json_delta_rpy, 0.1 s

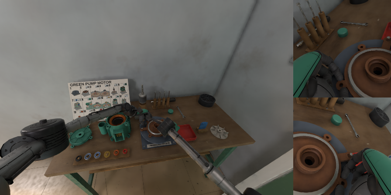R 522 -66 62, 2 5 -100, 88 -48 0, 7, tips 18 31 108, 18 60 109, 6 45 62, -10 42 56, -22 41 51. L 594 58 61, -18 -36 -92, -88 47 -1, 6, tips 17 -31 108, 18 -61 109, 6 -45 63, -10 -43 56, -22 -42 51. Base. Camera 114 10 632, 80 9 -59, 11 -99 -1

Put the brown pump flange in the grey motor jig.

{"right": {"position": {"x": 0.1, "y": -0.8, "z": 1.9}, "grip": 0.00}, "left": {"grip": 0.00}}
